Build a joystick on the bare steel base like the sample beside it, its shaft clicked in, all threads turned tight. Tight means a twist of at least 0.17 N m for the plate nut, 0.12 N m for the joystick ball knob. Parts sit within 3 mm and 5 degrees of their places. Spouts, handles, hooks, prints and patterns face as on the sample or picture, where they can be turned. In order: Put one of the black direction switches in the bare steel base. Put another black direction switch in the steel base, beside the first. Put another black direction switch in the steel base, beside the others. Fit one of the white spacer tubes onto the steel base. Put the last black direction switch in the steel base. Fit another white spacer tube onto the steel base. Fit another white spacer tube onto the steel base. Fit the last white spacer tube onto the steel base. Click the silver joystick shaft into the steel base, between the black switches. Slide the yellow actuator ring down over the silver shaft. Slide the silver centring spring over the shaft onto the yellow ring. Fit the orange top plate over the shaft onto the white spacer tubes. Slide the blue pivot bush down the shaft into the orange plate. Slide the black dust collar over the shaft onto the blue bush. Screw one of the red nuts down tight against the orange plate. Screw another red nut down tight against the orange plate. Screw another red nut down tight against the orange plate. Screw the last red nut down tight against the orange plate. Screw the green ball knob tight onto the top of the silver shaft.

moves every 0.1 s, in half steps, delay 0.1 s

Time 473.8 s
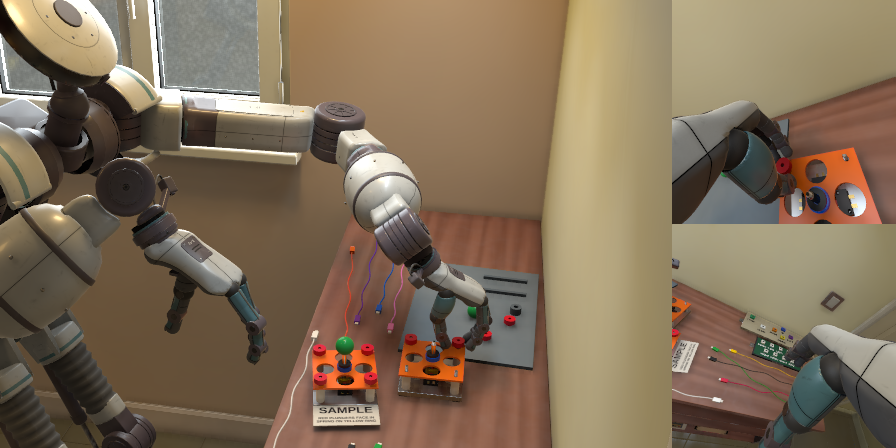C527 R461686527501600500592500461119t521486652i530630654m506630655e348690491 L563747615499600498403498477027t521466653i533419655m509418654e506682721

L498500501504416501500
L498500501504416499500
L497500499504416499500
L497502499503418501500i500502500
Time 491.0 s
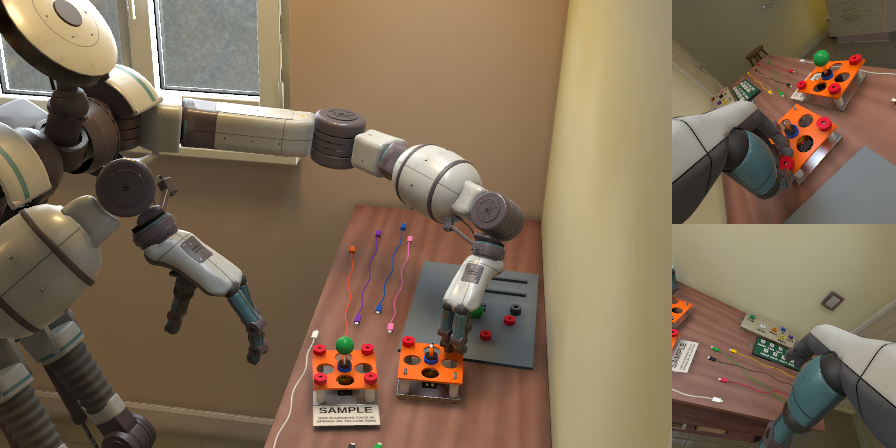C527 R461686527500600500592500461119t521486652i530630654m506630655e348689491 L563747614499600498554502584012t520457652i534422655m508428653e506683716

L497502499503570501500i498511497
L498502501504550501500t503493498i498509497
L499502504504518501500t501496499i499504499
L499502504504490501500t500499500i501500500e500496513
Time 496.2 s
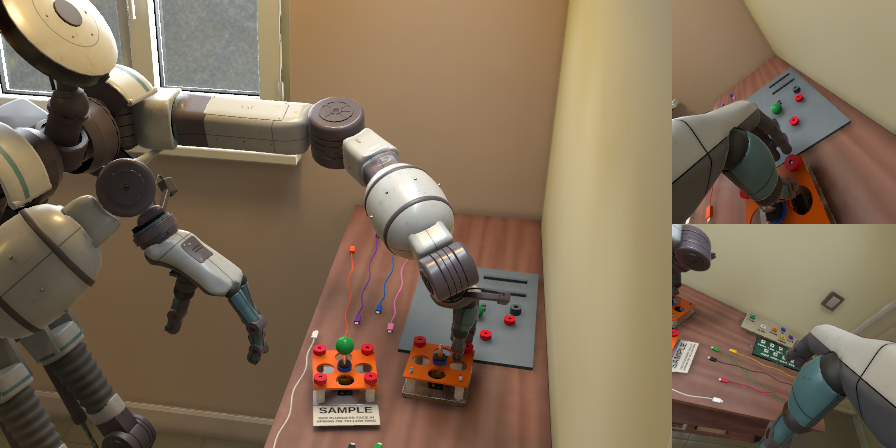C527 R461686527501600500592500461119t521486652i530630654m506630655e348689491 L564748612499600500474500404036t522470653i534414654m509414654e505666682

L511500494t500496500i500504500m500504500
L508502497
Li500504500
Lt500495499
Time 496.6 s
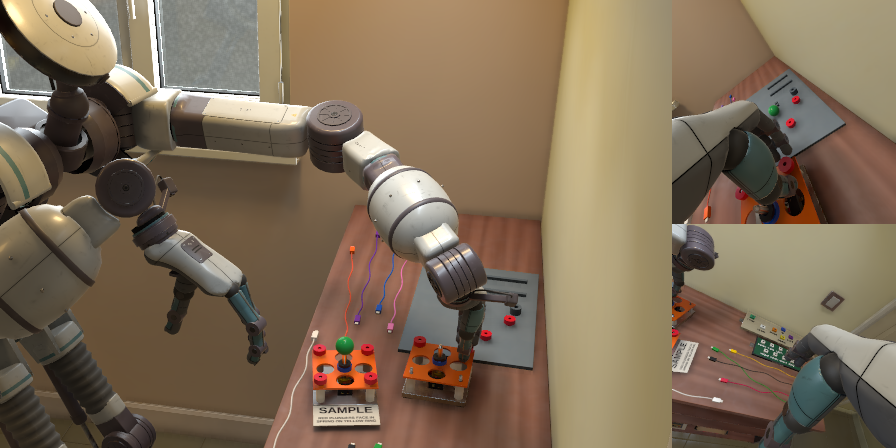C527 R461686527501600500592500461119t521486652i530630654m506630655e348689491 L566748610498600501474501403030t522467653i534416654m509416654e504667679

Lt499500500i500500501
Lt500497499i500501500m500501500
Lt500492498i499504499m500504499
L499500498500506500500t500499500i500503499m500502500
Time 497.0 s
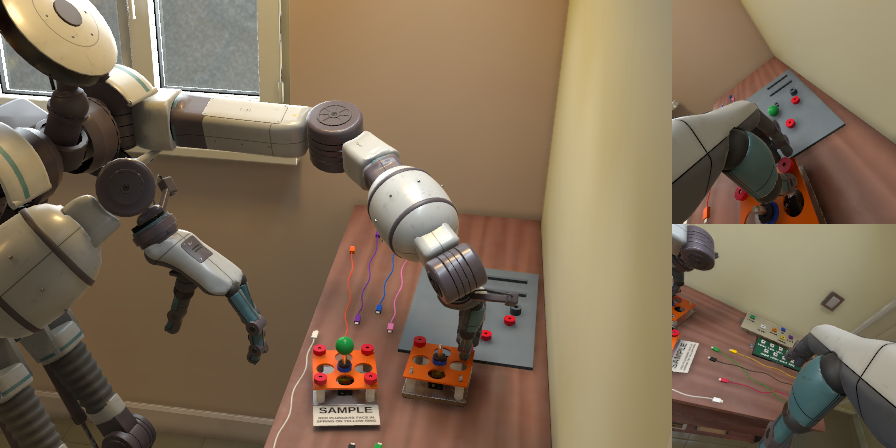C527 R461686527501600500592500461119t521486652i530630654m506630655e348689491 L566748610499600501474501403025t522464653i534418655m509418654e504667679

L497502499500518500500t500499501i500504500m500504501
L496502501499538498500t500505501i500498501e508478540
L496500501499562498500m500504500
L496500501498584501500t500497499i500503499m500502499e512462583
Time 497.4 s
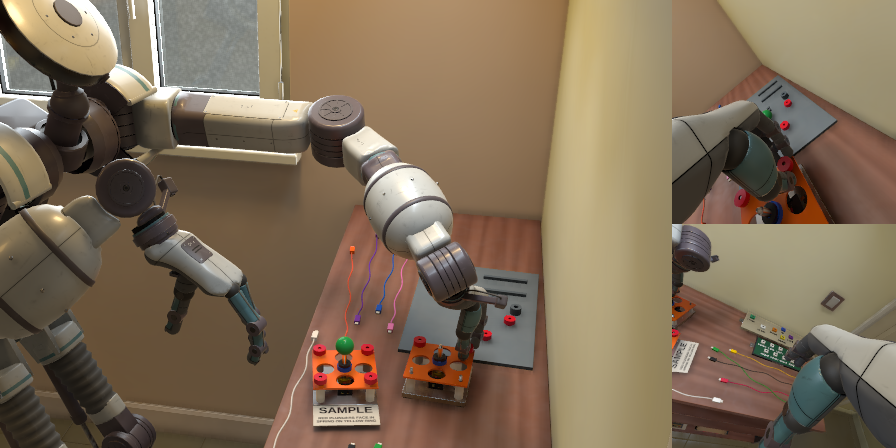C527 R461686527501600500592500461119t521486652i530630654m506630655e348689491 L566748610500600501457501410022t522463653i534420655m509422655e505665683

L497502503499602503500t501481495i499511497m500508496
L498500505498614501500t503467489i498518495m499513494e506464621
L498500505498618501500t504467487i497518494m499515493
L498500505498618501500i497518494m499515493e494482627
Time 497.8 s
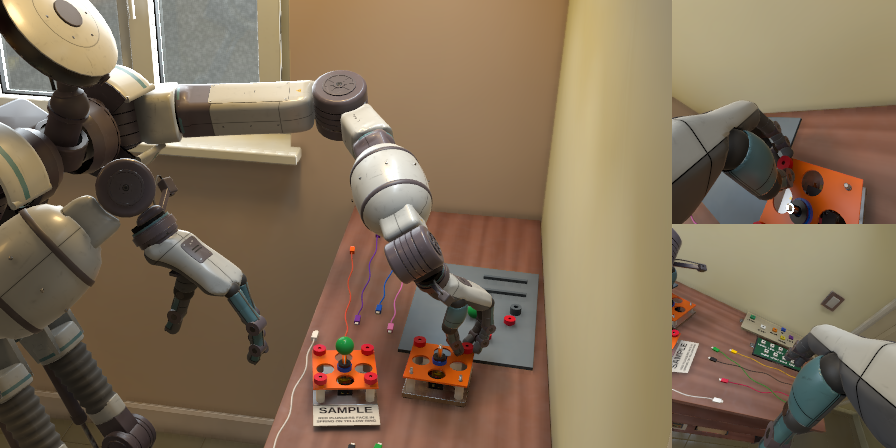C527 R461686527501600500592500461119t521486652i530630654m506630655e348690491 L565748611500600501408500461012t522456652i534422654m508425653e507658702

L499500504496616501500t503471488m500514494
L499500504496608501500t503474489i497517494m500513494e487496602
L501500502496592501500t502477491i497516495m500512495e487486572
L500500500496578501500t501479492i498516495m500510496
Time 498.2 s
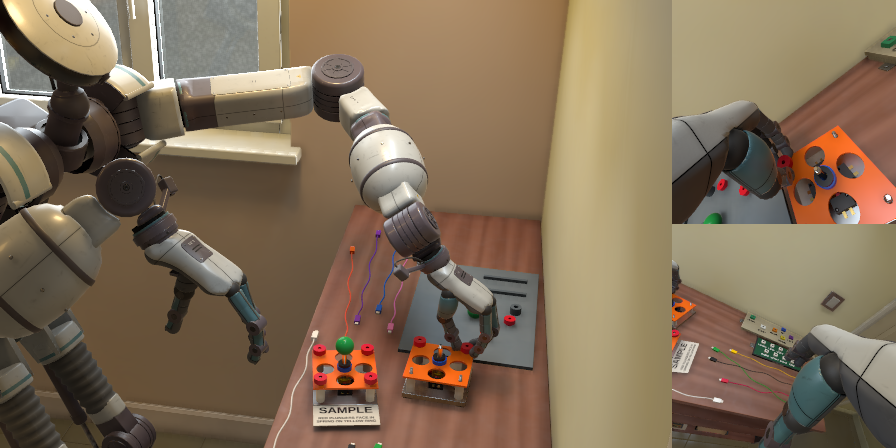C527 R461686527501600500592500461119t521486652i530630654m506630655e348690491 L565748612501600501407500536012t523455652i533420655m508426653e505656724

L500500500497570503500t499480493i499516495m500508497e493498534
L499500498500498500500t498482494m501506498
Lm500504498
Lt501483494i498522493m500504498
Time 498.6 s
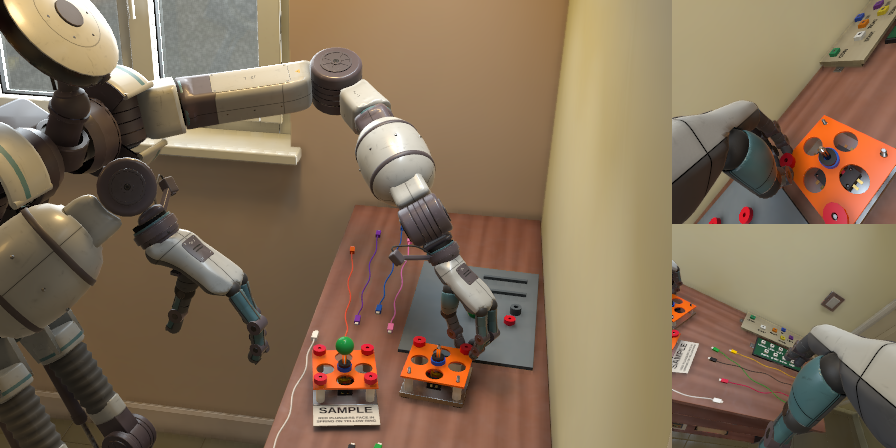C527 R461686528501600500592500461119t521486652i530630654m506630655e348690491 L565748612501600500418501557008t520453651i534417656m508432651e504654730

Lm500505498
hold
Lt504484495i497518495m500504499
Lt504488496i497516495m500501500
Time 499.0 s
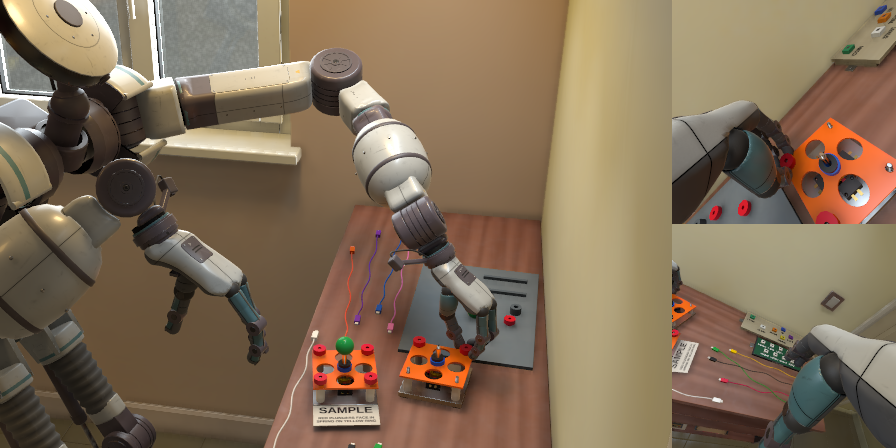C527 R461686527501600500592500461119t521486652i530630654m506630655e348690491 L565748612501600500415501553007t520453651i535419655m508434651e504654729

L500496494499508503500t504491497i497515496m500498501
L500494489499520503500t504494498i497513496m500497501
L500494489497534503500t503496499i497512497m500496502
L498496494499548503500e498494507
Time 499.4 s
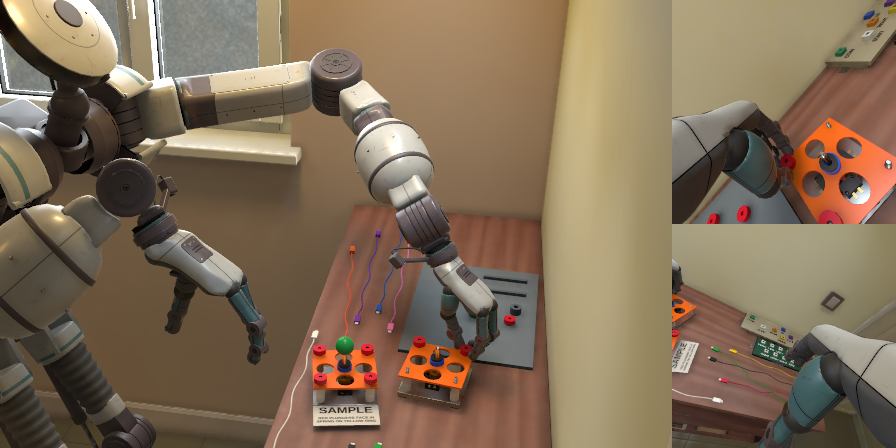C527 R461686527501600500592500461119t521486652i530630654m506630655e348690491 L565748611500600500420501560009t521455652i534419656m508432651e504654729

L497496499499554503500m500499501
L498496501498556501500t500493498i499512497
L498498501500496500500i500512497
hold
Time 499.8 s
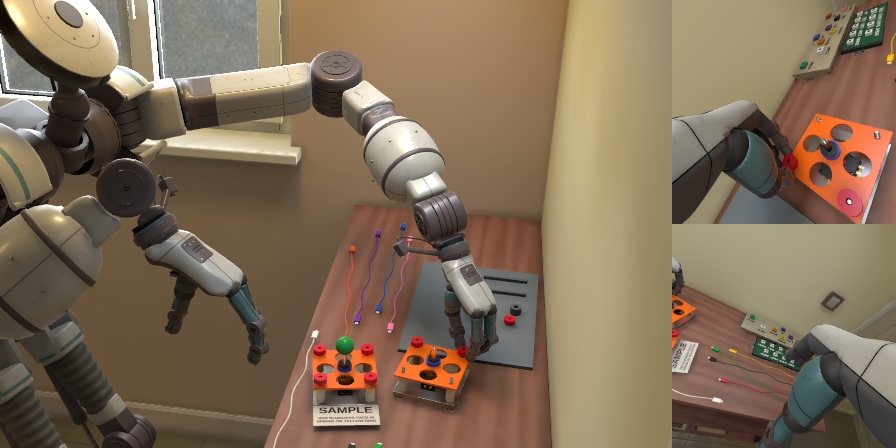C527 R461686527501600500592500461119t521486652i530630654m506630655e348690491 L565748610500600499445501583011t523457652i533419656m508430653e504656731

hold
Lt502492498
hold
Lt503493498i498508498
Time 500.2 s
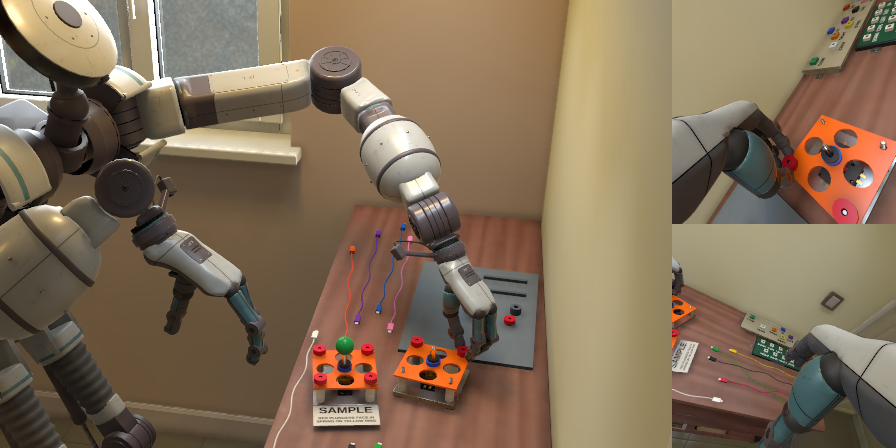C527 R461686527501600500592500461119t521486652i530630654m506630655e348690491 L565748610500600500433500575011t521456652i535420656m508430653e504653729

L501500502t501497499i499504499
L500500500t499500500i499500500
Lt499501500i500499500m500499500
Lm500498500
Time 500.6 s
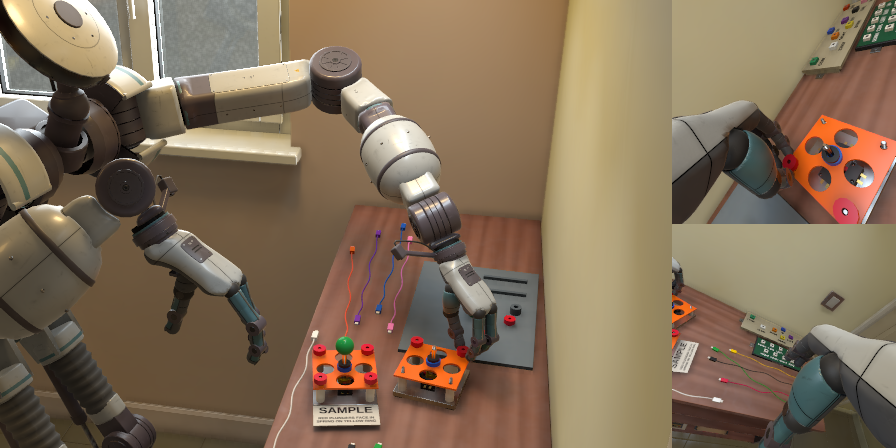C527 R461686527501600500592500461119t521486652i530630654m506630655e348690491 L565748610500600500434500575012t521457652i534419656m508430653e504653729

Lt500501500i500499500
Lt500503500i500498500m500497500
Lt500507500i500495499m500492501
Lt500510500i500494499m500488501
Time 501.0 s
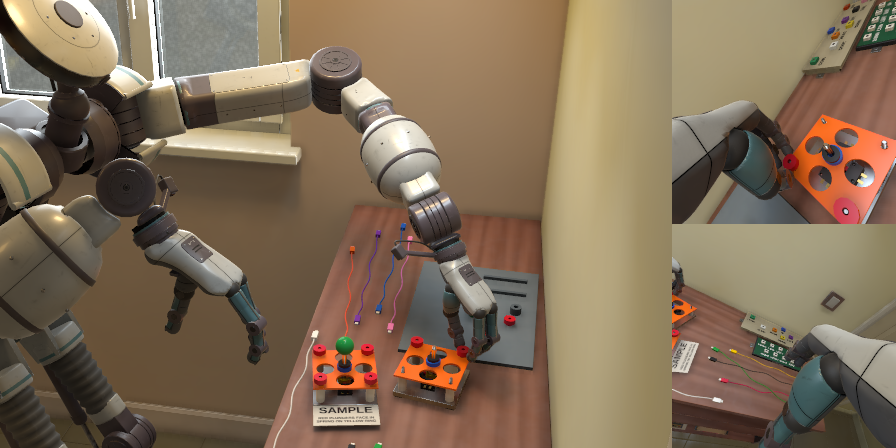C527 R461686527501600500592500461119t521486652i530630654m506630655e348690491 L565748610500600500433500575016t520459652i534417656m508428653e504653729

Li499497499m500489501
Lt501505501i499500500
Li499502500m501497501
Lt501501501i500502500
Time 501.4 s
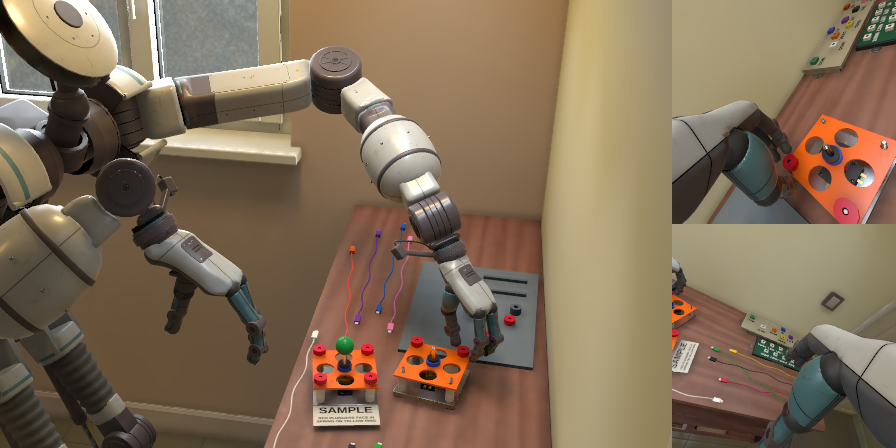C527 R461686527501600500592500461119t521486652i530630654m506630655e348690491 L565748610500600500433500575034t521469653i534413655m509416654e504653729

L499500498
L497500497t500499500i500502500m500501500
L494498494
L490498491497498499500
L491498493497488499500
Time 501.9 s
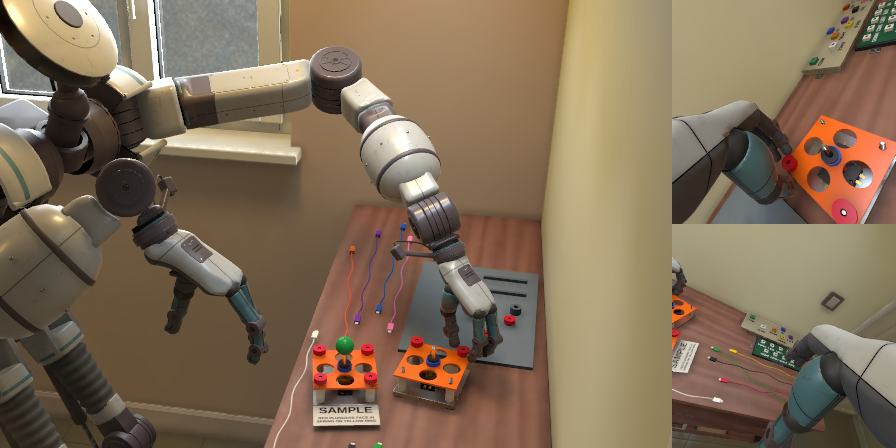C527 R461686527501600500592500461119t521486652i530630654m506630655e348690491 L565748610500600500433500575032t521468654i534416655m509416654e504653729

L494500496500476500500
L497500499500456500500e505520490
L497502497500436500500
L497504499500416500500
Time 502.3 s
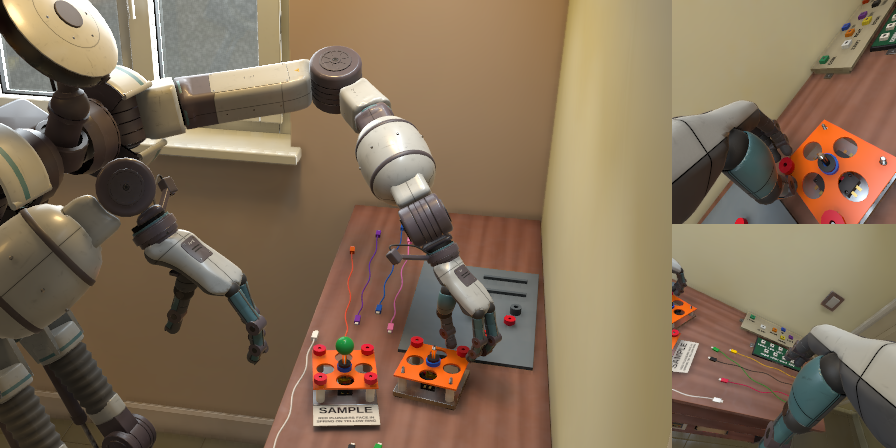C527 R461686527501600500592500461119t521486652i530630654m506630655e348690491 L563747609500600499422501563032t521468653i533416655m509416654e505654728

L498498494502402499500
L499498496502394499500e512504407
L500500494502388499500
L501502496504386499500e505510375
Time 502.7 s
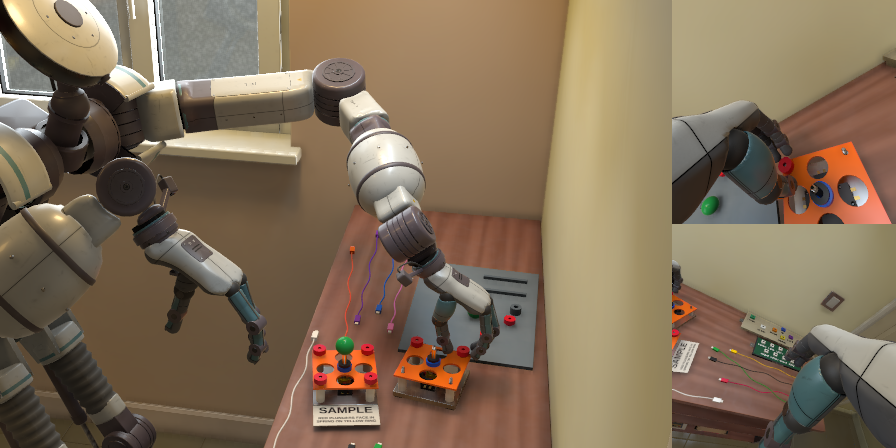C527 R461686527500600500592500461119t521486652i530630654m506630655e349690491 L563747608499600498400499504032t521468653i533416655m509416654e506657717

L501502496504386499500e500514367
L503498497504394499500e494510373
L501500497504406501500t500499500i500502500
L500500500504426501500i500501500
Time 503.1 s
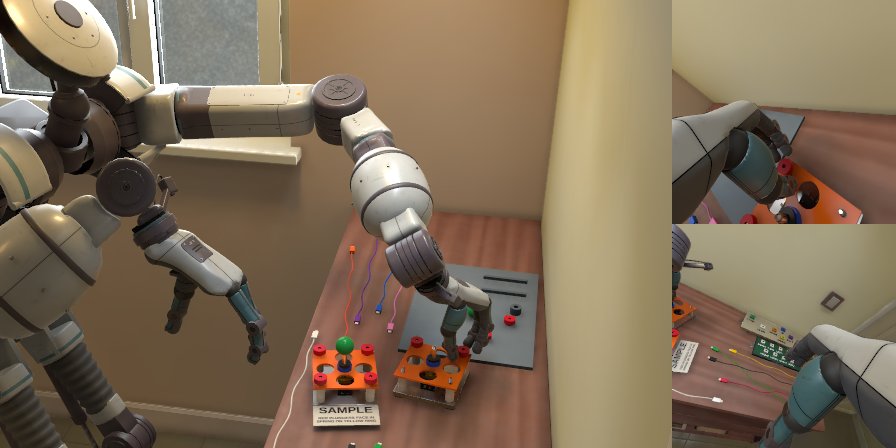C527 R461686527500600500592500461119t521486652i530630654m506630655e349690491 L564748608500600499426499433032t521468653i533416655m509416654e507659694

L500504500503448501500t501494499i500504499m500503499e492522441
L501504502503470501500t500498500i500502500m500502500
Lt500497499i500502499
L500500500500496500500t500492498i500504499m500503499
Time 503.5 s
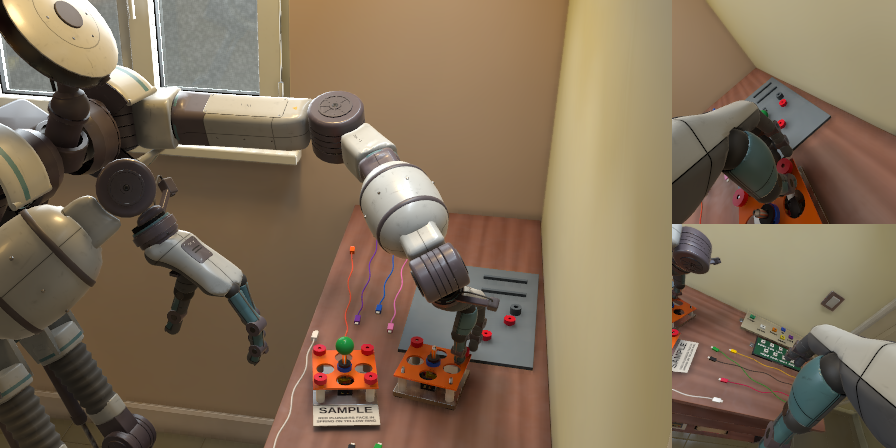C527 R461686527500600500592500461119t521486652i530630654m506630655e349690491 L564748608500600501458500409026t522465653i533419654m509418654e505663682

L500500500500500500500t499500500i501500500m500501500
Lt500502501i500499501
Lt500504501i500499501m500500501
L499500498i500504500m500504500
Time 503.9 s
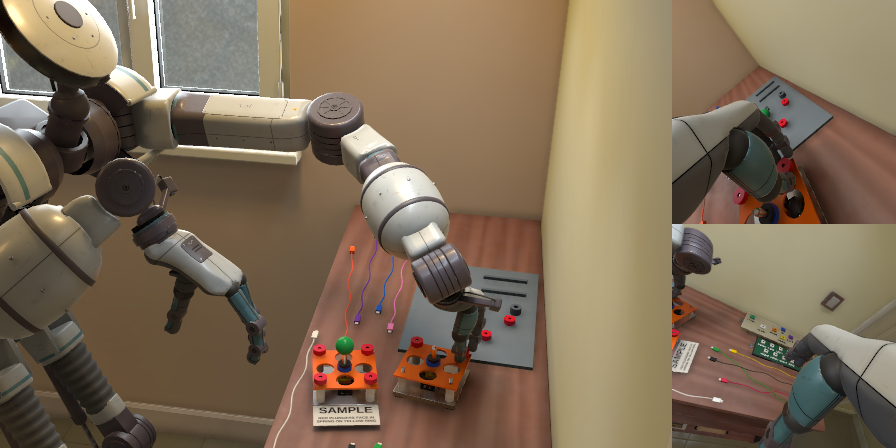C527 R461686527501600500592500461119t521486652i530630654m506630655e349690491 L564748608499600501459501409024t521464653i534420655m509419654e505664682

L497500499500502500500i500506500
L497500499500504500500i500506500m500505500
L500500500500508500500i500501500m500504500
L499500498500520500500m500504500
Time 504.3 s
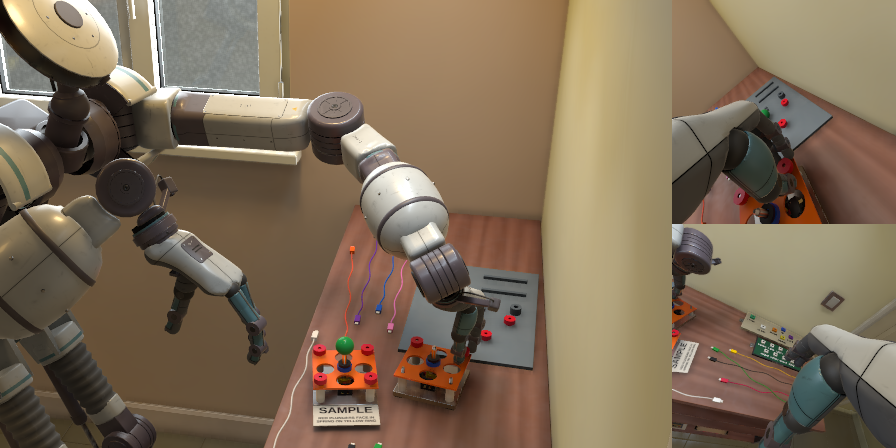C527 R461686527501600500592500461119t521486652i530630654m506630655e349690491 L564748608500600501457501410021t521465653i534424655m509423654e505663682

L497500499500534500500t500494499i499504499m500501499
L497500499500544500500t501482495i498510497m499506497e504476543
L498500501498548501500t503470490i497517495m499512494
L497498499498550501500t504467486i497519492m499515492
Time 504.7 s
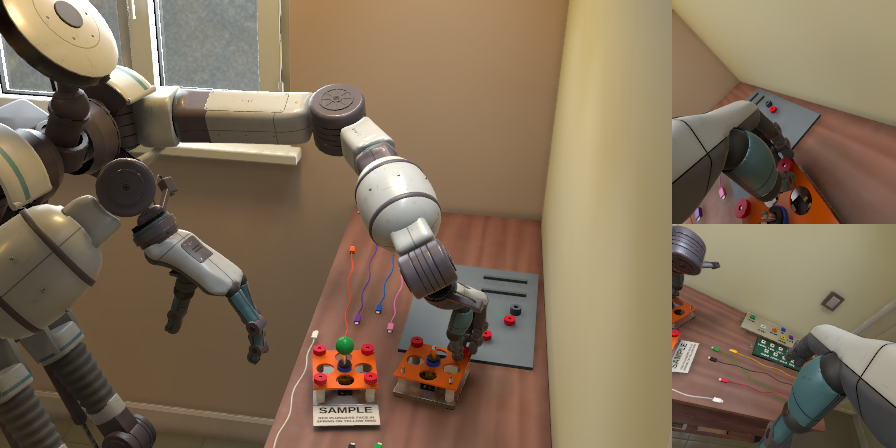C527 R461686527501600500592500461119t521486652i530630654m506630655e348690491 L564748608500600501437501423014t521460652i534425655m509425654e506661687

L500498500500550500500t504469487i497520492
L500498500500550500500t504468487i497520492m499516493e503482550
L498498501498550501500t504469488m499515494
L499498503498550501500t504471488i496518493
